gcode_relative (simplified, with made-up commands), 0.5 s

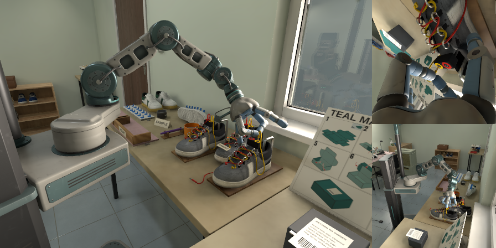R 471 -408 151, -21 -69 -70, 96 -29 0, 0, tips 0 -9 127, 101 0 154, 0 8 127, -102 0 154. Base. Camera -229 -583 456, 77 54 -35, 58 -82 0

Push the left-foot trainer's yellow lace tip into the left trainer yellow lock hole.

G91 G1 X0.2 Y-0.1 Z-3.4
